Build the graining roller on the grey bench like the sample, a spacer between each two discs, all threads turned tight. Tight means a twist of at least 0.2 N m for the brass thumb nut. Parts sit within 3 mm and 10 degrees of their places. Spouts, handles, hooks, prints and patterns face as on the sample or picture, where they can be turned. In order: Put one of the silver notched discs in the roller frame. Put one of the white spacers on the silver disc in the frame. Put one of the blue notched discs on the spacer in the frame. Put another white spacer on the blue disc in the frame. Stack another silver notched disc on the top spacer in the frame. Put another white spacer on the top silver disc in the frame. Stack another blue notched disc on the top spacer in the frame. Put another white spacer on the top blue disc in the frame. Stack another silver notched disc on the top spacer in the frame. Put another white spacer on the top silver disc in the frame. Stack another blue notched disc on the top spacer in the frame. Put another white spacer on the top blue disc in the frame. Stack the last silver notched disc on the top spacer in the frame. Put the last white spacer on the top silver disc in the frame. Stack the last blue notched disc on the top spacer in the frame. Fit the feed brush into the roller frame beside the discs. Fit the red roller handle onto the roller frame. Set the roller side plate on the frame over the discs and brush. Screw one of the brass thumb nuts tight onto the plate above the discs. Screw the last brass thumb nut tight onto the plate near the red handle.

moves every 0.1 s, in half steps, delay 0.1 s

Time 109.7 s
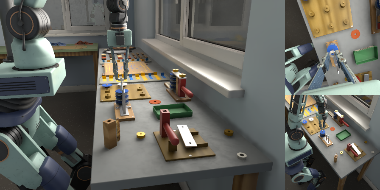C519 R474559491500600500598500517023e435419456

R502520498
R502524498498500500500
R500524500
R500526500
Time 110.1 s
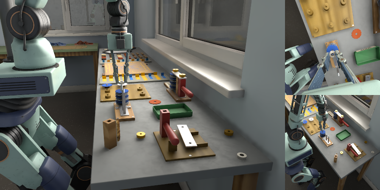C519 R475564491499600499599501517023e438421457

R500528500
R500530500
R500528500
R500520500
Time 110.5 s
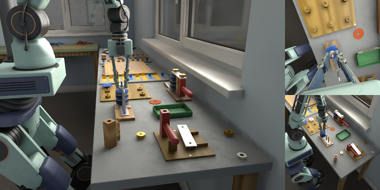C519 R475569491500600499598501517023e444423459

R500510500
hold
hold
R500500500
hold
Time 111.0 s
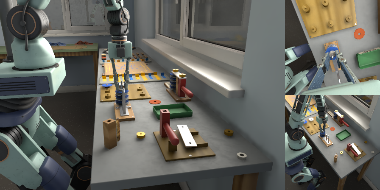C519 R475571491500600499598500517023e446424460

hold
hold
R500500500500500500510
R500500500500500500509
hold
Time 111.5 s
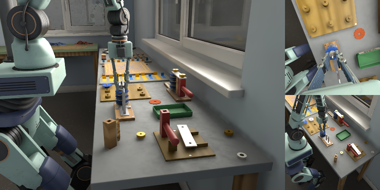C519 R475571491500600499599500517023e446424460

hold
R500500500500500500535
R500484500
R500460500
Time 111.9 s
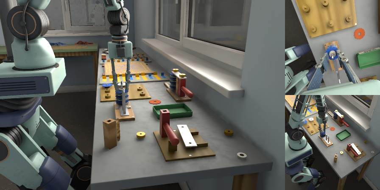C519 R475571491500600499599500517033e446424460

R498446518
R495446542
R494468570
R491488596
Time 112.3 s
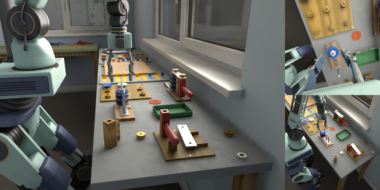C519 R474561496500600499599500517068e438421458

R492502610
R492506612
R492508608502502500500
R490510608
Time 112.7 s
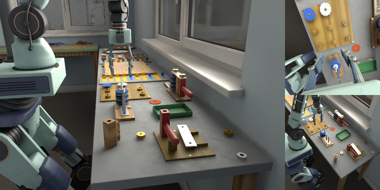C519 R473560518500600498598500517068e443424468

R490514608
R492520608
R493528604
R493536604
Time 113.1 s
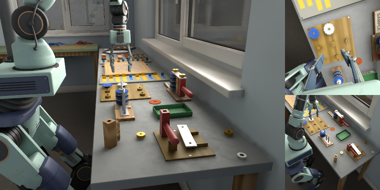C519 R471563541500600499599501516068e450432482

R492548592
R494562576
R496564550
R500552522
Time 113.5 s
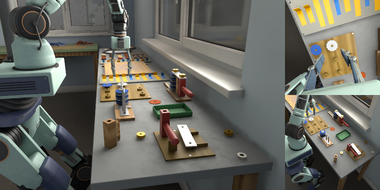C519 R469574561500600498599501516068e454445499

R501530506
hold
hold
hold
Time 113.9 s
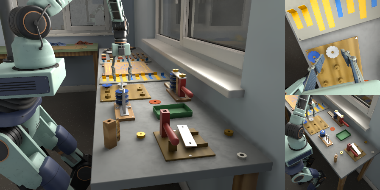C519 R469581564500600499599500516068e455450503

R500514498
R500528498502500500500
R500530498
R500522498
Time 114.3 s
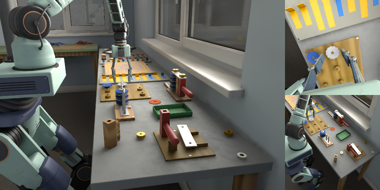C519 R469584564500600500599500516068e456451504

R500514500
R500508500
hold
hold
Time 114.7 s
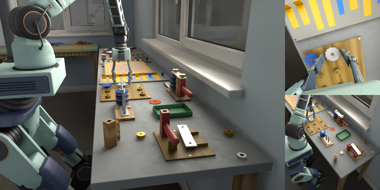C519 R469587564500600500599500516068e457453505

R500500500500500500482
hold
hold
hold
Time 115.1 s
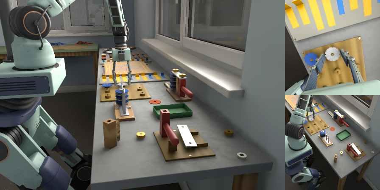C519 R469588564500600500599500516057e457453505

hold
hold
hold
hold
R500476500
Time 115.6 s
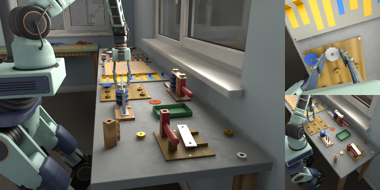C519 R469588564500600500599500516056e457453505

R500448496
R502424482
R502416464
R505422440
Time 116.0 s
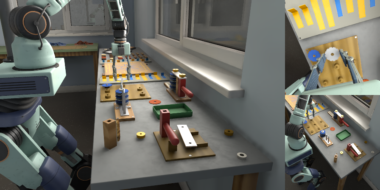C519 R469578562500600500599500517056e455447500

R507434420
R508452408
R509464402
R507474396
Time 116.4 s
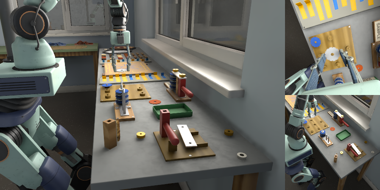C519 R470564549500600501599499516056e450434485

R507480396
R507486396
R508490394
R509494396
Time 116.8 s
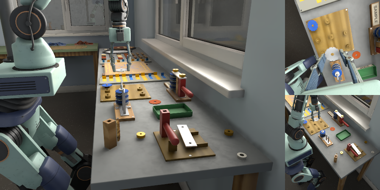C519 R472559524500600501599500516056e443425470

R509496396
R507500396
R506504406496500500500
R505512432
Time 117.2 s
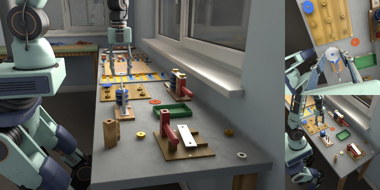C519 R474558501500600501599500516056e436420459

R504518462
R502514484
hold
hold
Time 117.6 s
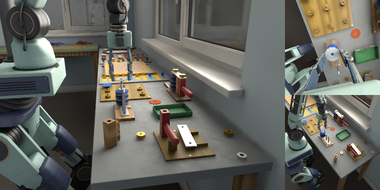C519 R475561491500600500599500516056e436420457

hold
R502512500
R502524500
R500528500
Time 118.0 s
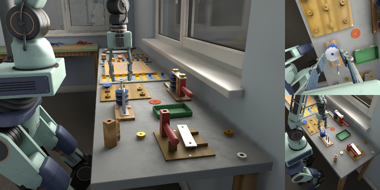C519 R475562491500600499599500516056e437420457

R500528500
R500530500
R500532500
R500522500
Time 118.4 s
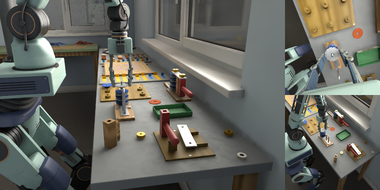C519 R475568491500600499599500516056e443423459

R498510500
hold
R498502500500500502500
hold
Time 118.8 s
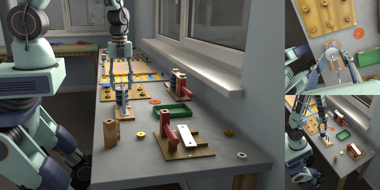C519 R475571491500600500599500516056e446424460

hold
R500500500500500500500
hold
hold
hold
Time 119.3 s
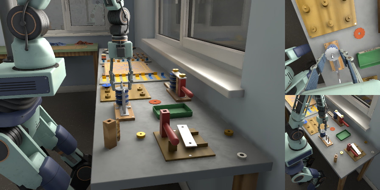C519 R475571491499600500599501516056e446424460

R500500500500500500510
R500500500500500500508
hold
hold
R500498500
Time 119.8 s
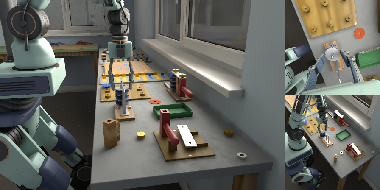C519 R475571491499600500599501516064e446424460

R500480500
R502456498500500500472
R516440484
R532440465
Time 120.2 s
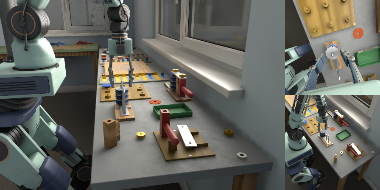C519 R475568491499600500599501516063e442422458

R552458445
R568482429
R577496420
R577500418
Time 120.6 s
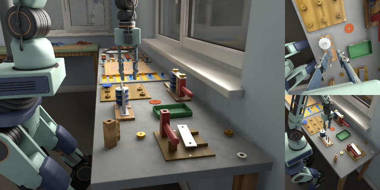C519 R485557480499600500599501516036e437420451

R575502420
R577502420
R575504420
R577504418
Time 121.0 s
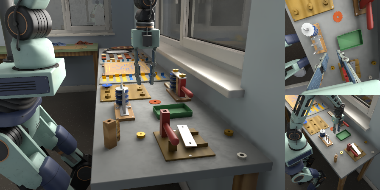C519 R502557463498600500599501516036e445424443

R577506420
R577506418498500498500
R577508418
R575508420
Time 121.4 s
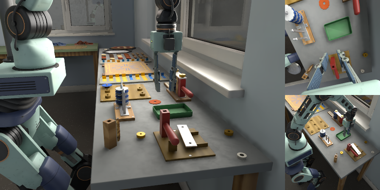C519 R519559445499600500599501517036e455431435

R575510422
R575514422
R577516420
R575518422
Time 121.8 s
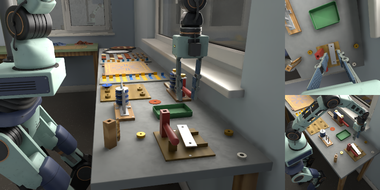C519 R534560430499600500599501517036e464441426

R573522422
R573528424
R573536424
R572542428
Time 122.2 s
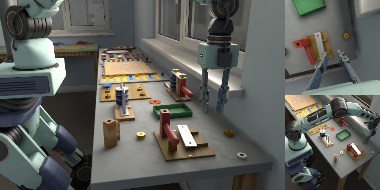C519 R552566411498600500599501517036e475456419

R564556435
R554570446
R536566466
R518554486
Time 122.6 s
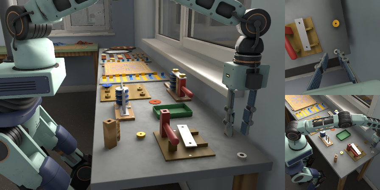C519 R565577396498600501599501517036e485480415

R506528497
R502510500
hold
hold
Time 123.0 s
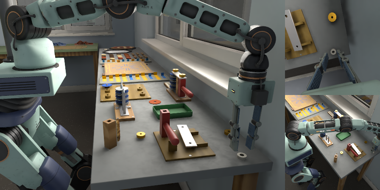C519 R567585394499600500599501517036e487488415

R504514498
R506526499500500498500
R506532501
R504522500
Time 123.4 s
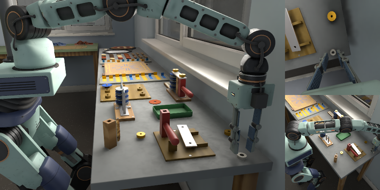C519 R568588394500600500599500517036e487491415

R500516500
hold
R500502500
R500500500500500500482
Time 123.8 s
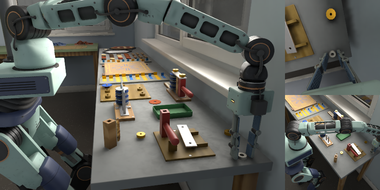C519 R568591394500600500599500517036e488493415

hold
hold
hold
hold
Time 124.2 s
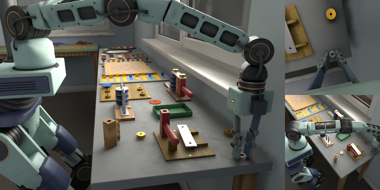C519 R568591394500600500599500517024e488493415

hold
hold
hold
R500476502
R495448506
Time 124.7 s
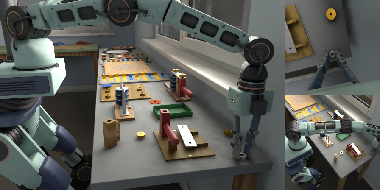C519 R568591394500600500599500517023e488493415

R482424518
R466418534
R452422549
R441436562
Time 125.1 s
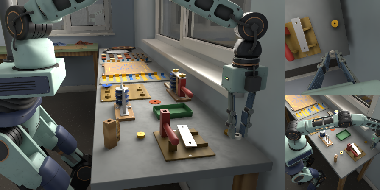C519 R563575399501600500599499517023e483476415

R432452569
R429460575
R429470575
R427476574
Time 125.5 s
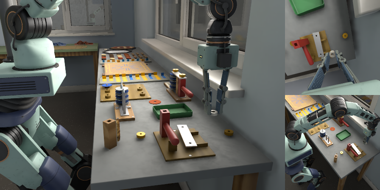C519 R549564415501600500599499516023e473453420

R427478576
R427480578
R427486576
R427488576
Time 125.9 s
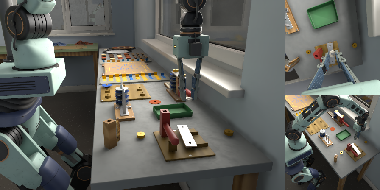C519 R533560431501600500599499516023e463439428

R425488576
R425490578
R427492578
R425494580
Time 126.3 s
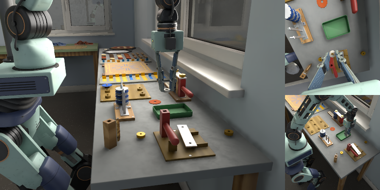C519 R516558448501600500599499516023e453429436

R427496576
R427496578
R427496578
R425498578
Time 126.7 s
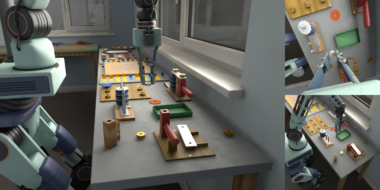C519 R500556465501600499599499516023e444423445

R425500578
R425500578
R429504575
R432508571502498502500
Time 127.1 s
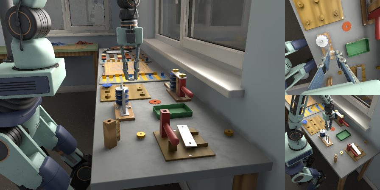C519 R484556482501600499599500516023e436419452

R452514551
R470518531
R489514513
hold
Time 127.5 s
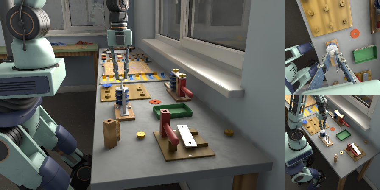C519 R475559491500600499598500517023e434419456

R500500500
hold
R500502500
R502512500
R502522500
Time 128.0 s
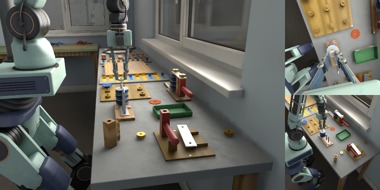C519 R474560491500600500599500517023e435419457

R502526500
R500526500
R500526500
R500528500
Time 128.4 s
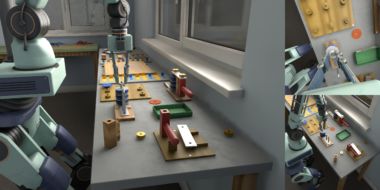C519 R475564491500600500599500517023e440421458

R500520500
R500508500
R500506500
hold
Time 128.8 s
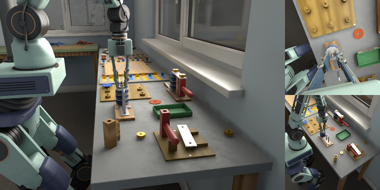C519 R475569491500600500599500517023e444423459

hold
R500500500
hold
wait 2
R500500500500500500510
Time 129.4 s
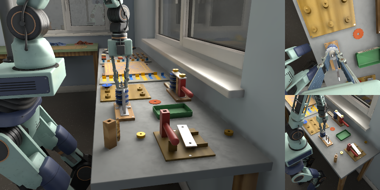C519 R475569491500600500599500517023e443423459

R500500500500500500509
hold
hold
R500492500500500500536
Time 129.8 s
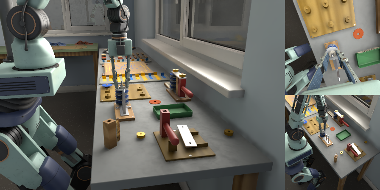C519 R475569491500600500599500517032e443423459

R500470500
R495456511
R483460540
R474474570
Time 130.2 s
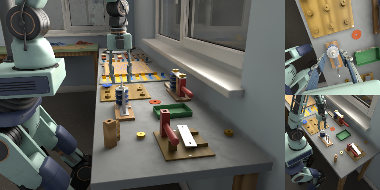C519 R474563492500600500599500517054e438421458

R466490591
R461500600500502502500
R461506602
R463508601
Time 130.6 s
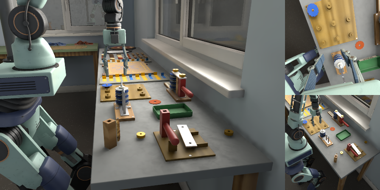C519 R467560510500600499599500517068e437421465

R461510600
R461514602
R461518600
R463524597
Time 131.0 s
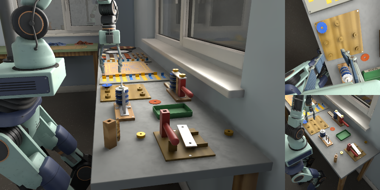C519 R458563535500600499599501516068e442426477

R461530596
R464542591
R472558575
R480564554
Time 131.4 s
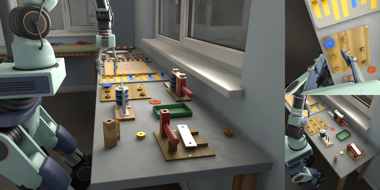C519 R450571555500600498599501516068e444435494

R489556529
R497538510
R500516502
R500504500
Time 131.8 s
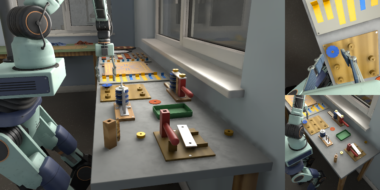C519 R448581560500600499599501516068e446444504

hold
hold
R502514500
R502528500
